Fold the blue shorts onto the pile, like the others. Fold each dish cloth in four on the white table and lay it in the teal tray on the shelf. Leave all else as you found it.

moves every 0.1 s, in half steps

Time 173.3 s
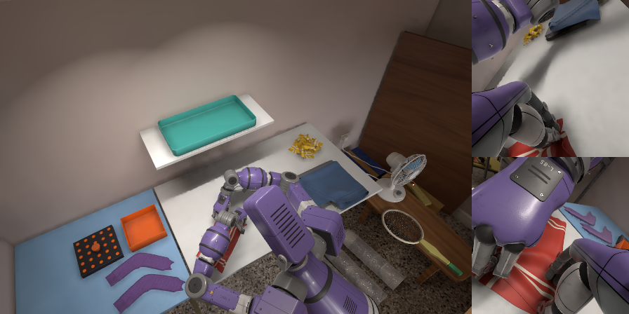C547 R474825449499600500445500416034t515522624i521571625m504571625r487572622e556791474 L496825437499600501448500414000t516458625i522447626m506449626r487453621e455790349

R498502498
R496504496
Rt499501500
R498504498
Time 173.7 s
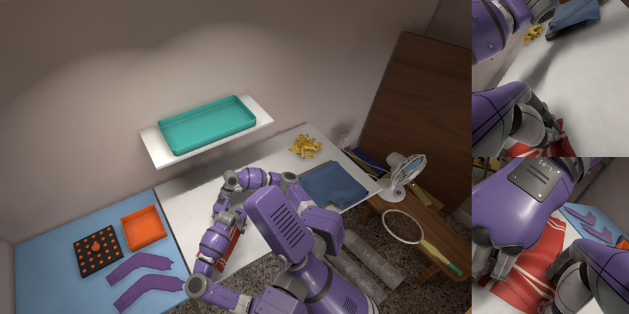C547 R473825449499600501445500416035t515521625i521571625m504571625r487572622e556791474 L496825437499600501448500414000t516458625i522447626m506449626r487453621e455790349

Rt500502500
hold
Rt500503500
Ri500501500m500501500r500501500
R500500500t500498499i500505500m500504500r500504500
R500494500t500496499
R498490500
R498488500t500497500
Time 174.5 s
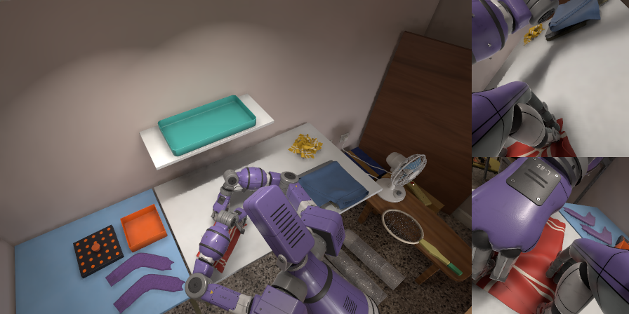C547 R473824449499600500445500416041t515519624i521576625m504575625r487576622e556790474 L496825437499600501448500414000t516458625i522447626m506449626r487453621e455790349

R500492500e498488502
hold
hold
hold
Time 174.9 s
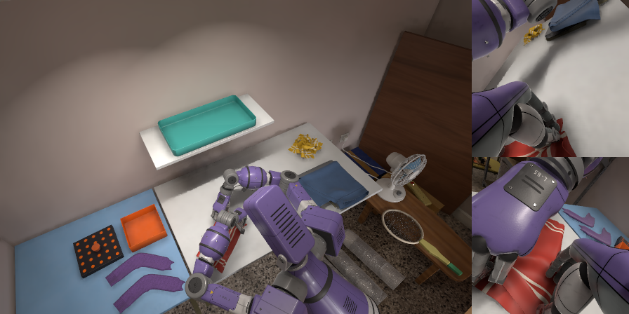C547 R473822449499600500445499416043t514518624i521576625m504575625r487576622e556789474 L496825437499600501448500414000t516458625i522447626m506449626r487453621e455790349

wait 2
R504502502500504498500
R508506501500508498500
R506512502500508500500
R502518502
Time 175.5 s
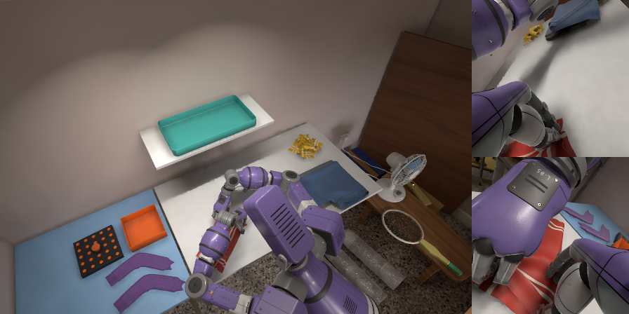C547 R474824449499600500442500419043t515518624i521576625m504575625r487576622e558789474 L496825437499600501448500414000t517458625i522447626m506449626r487453621e455790349

R500512502500502500500
R500506500
hold
hold
Rt501503500i500498500m500497500r500497500
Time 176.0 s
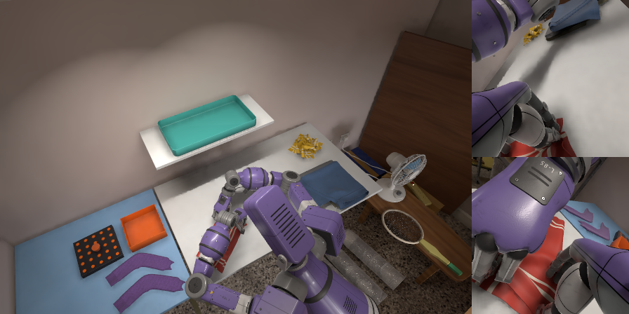C547 R474825449499600501441500419043t514518624i521576625m504575625r487576622e558790474 L496825437499600501448500414000t517458625i522447626m506449626r487453621e455790349

Rt501505500i500496500m500495500r500495500
Rr500495500
Ri500496500m500495500r500495500
Rt500504500i500496500m500495500r500495500
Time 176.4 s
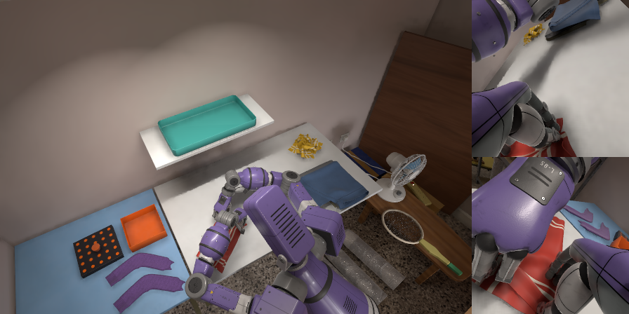C547 R474825449499600501441500419035t515521624i521572625m504569625r487570622e558790474 L496825437499600501448500414000t517458625i522447626m506449626r487453621e455790349

Ri500496500m500495500r500495500
Rt500504500i500496500m500495500r500495500
Rt500504500i500496500m500495500r500495500
Rt500504500i500496500m500495500r500495500
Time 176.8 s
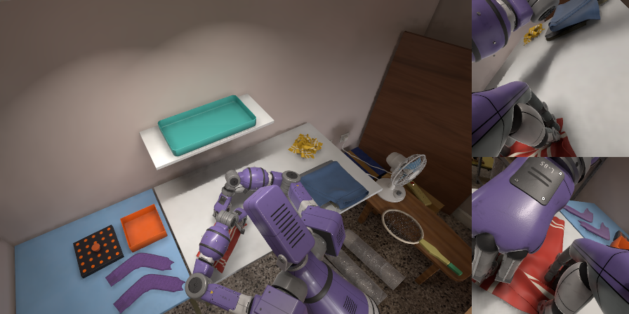C547 R474825449499600501441500419027t515523624i521567625m504563625r487563622e558790474 L496825437499600501448500414000t517458625i522447626m506449626r487453621e455790349

Rt500505500i500496500m500495500r500495500
Rt500505500i500496500m500495500r500494500
Rt500505500i500496500m500495500r500494500
Rt501506500i500495500m500495500r500494500
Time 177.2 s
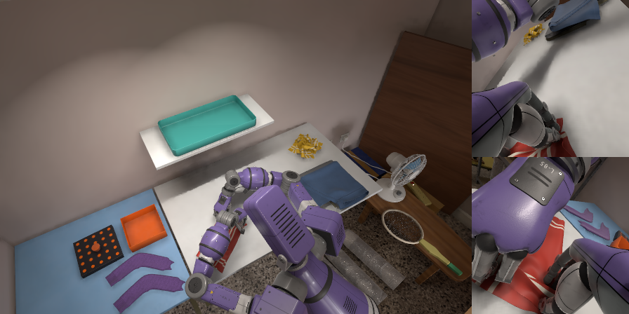C547 R474825449499600501441500419018t514527625i521563625m504557625r487556622e558790474 L496825437499600501448500414000t517458625i522447626m506449626r487453621e455790349

Rt501506500i500495500m500495500r500494500
Rt501506500i500495500m500495500r500494500
Rt500506500i500495500m500495500r500494500
Rt500507500i500495500m500494500r500495500
